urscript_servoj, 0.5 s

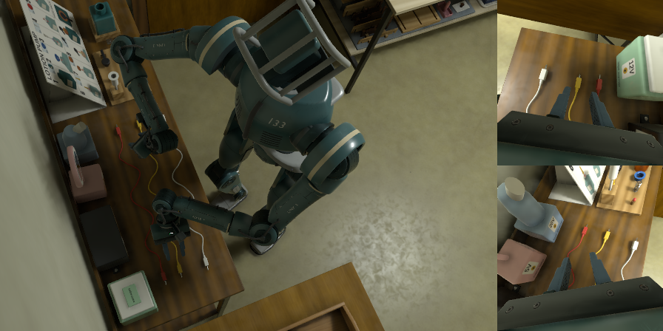R joints 50 49 -85 123 37 -116 -28, 335 -290 128, 11 -59 -80, -98 -17 -1, 36. L joints 40 0 -65 71 5 -108 -61, 473 64 69, 26 51 -82, 91 -42 2, 36. Torso joints 488. Base. Camera 700 391 1811, -32 -21 -92, -73 67 10
servoj([0.8743, 0.8552, -1.4886, 2.1418, 0.6521, -2.0164, -0.4828]) # right
rq_move(172) # right
servoj([0.6969, -0.0038, -1.1288, 1.2429, 0.0852, -1.8934, -1.0661]) # left
rq_move(171) # left
set_torso([0.488])
set_base([0.000, 0.000, 0.0000])

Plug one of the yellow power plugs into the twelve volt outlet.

servoj([0.8888, 0.8895, -1.5446, 2.0365, 0.8567, -1.9400, -0.1634]) # right
servoj([0.6969, -0.0041, -1.1288, 1.2400, 0.0852, -1.8915, -1.0662]) # left
